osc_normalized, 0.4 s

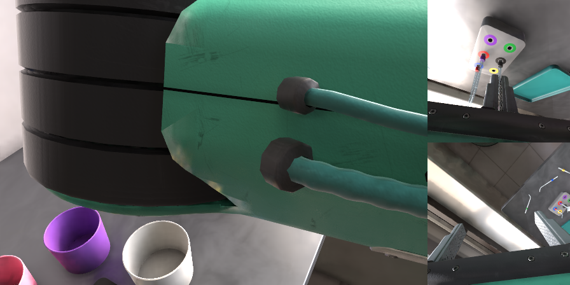R 576 44 381, 0 0 -100, 0 100 0, 110. L 725 350 75, 45 -21 -86, 43 90 0, 3. Camera 208 569 479, 76 -22 -62, -35 -93 -10

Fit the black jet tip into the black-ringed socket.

[0.000, 0.000, 0.000, 0.000, 0.000, 0.000, -1.00, 0.000, 0.000, 0.000, -0.003, -0.002, 0.000, 0.68]
